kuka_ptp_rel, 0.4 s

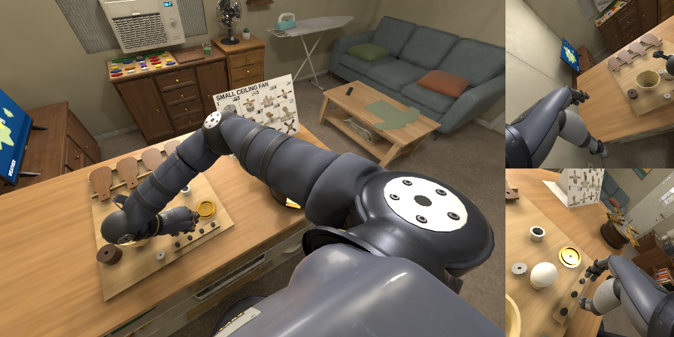R joints 80 1 -116 83 -101 99 -5, 448 -40 104, 0 0 -100, 4 -100 0, 38, tips 14 20 124, 24 73 125, 6 74 125, -10 40 66, -22 39 59. L joints 67 93 -38 138 86 -82 46, 380 332 432, 0 0 -100, -100 0 0, 96, tips 15 12 123, 21 -106 124, 4 -106 125, -13 -107 122, -28 -104 102. Torso joints 866. Base. Head -40 50. Camera 109 -49 714, 49 -41 -77, -64 -77 0

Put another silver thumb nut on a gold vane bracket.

R: PTP_REL {A1 -10.42, A2 -7.55, A3 4.39, A4 -6.42, A5 -24.24, A6 -0.36, A7 -24.99}
L: PTP_REL {A1 -0.04, A2 0.02, A3 0.00, A4 -0.04, A5 0.00, A6 0.05, A7 -0.04}
